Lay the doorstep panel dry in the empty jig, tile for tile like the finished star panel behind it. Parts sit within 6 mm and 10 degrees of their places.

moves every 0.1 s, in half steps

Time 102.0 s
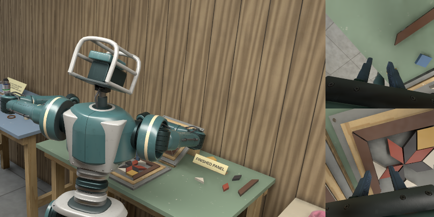C518 R493714694501600500438501421048e554664649 L399705713500600500600500504036e336645670

R598480465500504500500
R606494461500506500500
R609500458
R609500458498504499500
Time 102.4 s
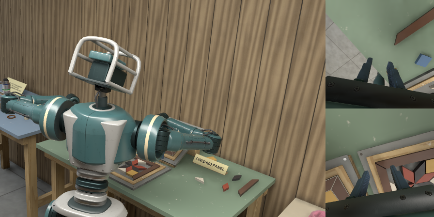C518 R516712686501600501436501423051e570661633 L399705713500600500600500504036e336645670

R610500459498506499500
R609500461
R609500461500504500500
R609500461500504500500
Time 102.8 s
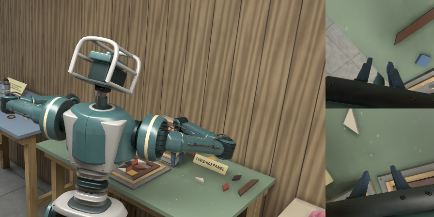C518 R539712677501600500433500426051e581657614 L399705713500600500600500504036e336645670

R609502461498506499500
R605506460
R590512466500504500500
R572518472
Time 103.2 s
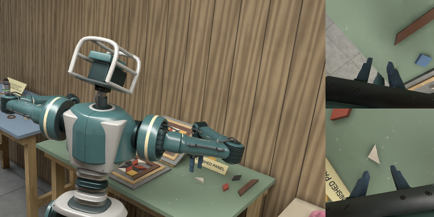C518 R561713669500600500431500428051e585653597 L399705713500600500600500504036e336645670

R545522484500502500500
R521520493
R507512498
hold
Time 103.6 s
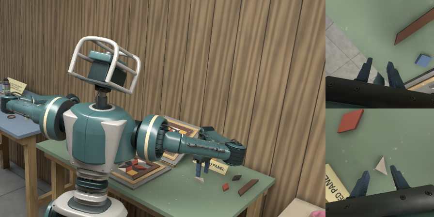C518 R567717667500600500430500428051e585653594 L399705713500600500600500504036e336645670

hold
hold
R499520502500500500490
R497538500
